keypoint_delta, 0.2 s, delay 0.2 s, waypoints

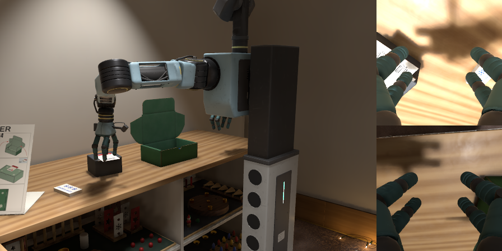R 169 318 1693, -1 100 0, -72 0 -70, 50, tips 18 -33 131, 19 33 131, -19 33 131, -19 -33 131. L -329 354 1280, -5 100 -3, -20 -4 -98, 73, tips 18 44 131, 19 -44 131, -19 -44 131, -19 44 131. Base. Camera 1230, 0 18 98, 100 0 0

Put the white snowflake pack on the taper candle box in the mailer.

R500500500497501498503501505t500500500i500499500m500500500r500500500 L424506401472497502534503488i500499500m500499500r500500500 B500500500
